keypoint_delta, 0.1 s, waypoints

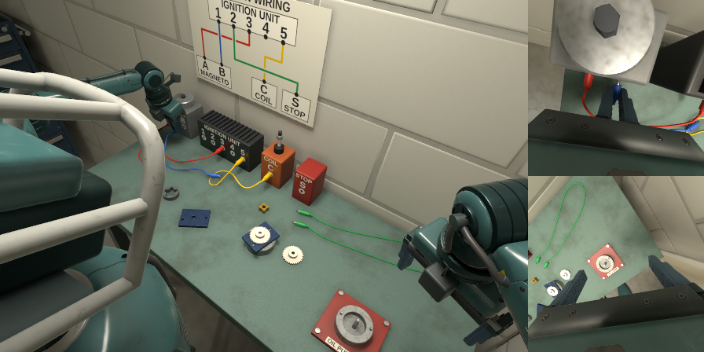R 256 429 202, 16 98 9, 47 0 -89, 110. L -260 610 832, 16 96 21, 80 0 -60, 12. Base. Camera 665, 2 70 71, 100 -3 0

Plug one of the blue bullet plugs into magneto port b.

R500500500499500499501499500 L512498516491500507509500493 B500500500
